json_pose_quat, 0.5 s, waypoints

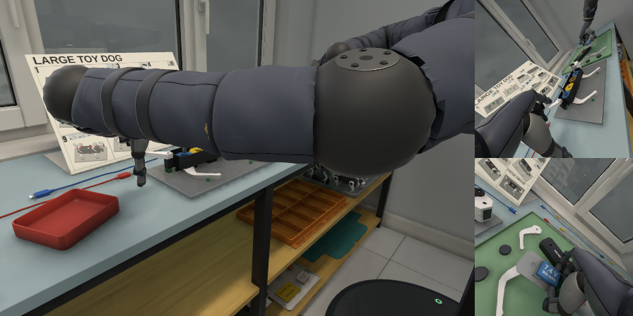R 420 -312 794, 0 0 -100, 90 -44 0, 18, tips 17 23 107, 17 68 108, 6 45 63, -10 42 56, -22 42 51. L 645 219 817, 9 -36 -93, -22 90 -37, 71, tips 16 12 123, 16 -104 124, 6 -43 74, -10 -40 66, -21 -39 59. Base. Camera 337 670 1024, 27 -89 -37, -96 -29 2
{"right": {"position": [0.420, -0.312, 0.794], "rotation": [0.001, -0.847, -0.531, 0.001], "gripper": 0.018, "thumb": [0.017, 0.023, 0.107], "index": [0.017, 0.068, 0.108], "middle": [0.006, 0.045, 0.063], "ring": [-0.010, 0.042, 0.056], "little": [-0.022, 0.042, 0.051]}, "left": {"position": [0.645, 0.219, 0.817], "rotation": [0.023, -0.119, 0.975, -0.188], "gripper": 0.071, "thumb": [0.016, 0.012, 0.123], "index": [0.016, -0.104, 0.124], "middle": [0.006, -0.043, 0.074], "ring": [-0.010, -0.040, 0.066], "little": [-0.021, -0.039, 0.059]}, "base": [0.000, 0.000, 0.000]}

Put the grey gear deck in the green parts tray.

{"right": {"position": [0.383, -0.371, 0.743], "rotation": [0.000, -0.843, -0.538, 0.002], "gripper": 0.004, "thumb": [0.016, 0.034, 0.102], "index": [0.019, 0.055, 0.103], "little": [-0.021, 0.040, 0.052]}, "left": {"position": [0.645, 0.219, 0.816], "rotation": [0.023, -0.123, 0.974, -0.186], "thumb": [0.015, 0.013, 0.123], "index": [0.015, -0.106, 0.124], "middle": [0.007, -0.043, 0.074], "ring": [-0.010, -0.040, 0.065]}, "base": [0.000, 0.000, -0.001]}
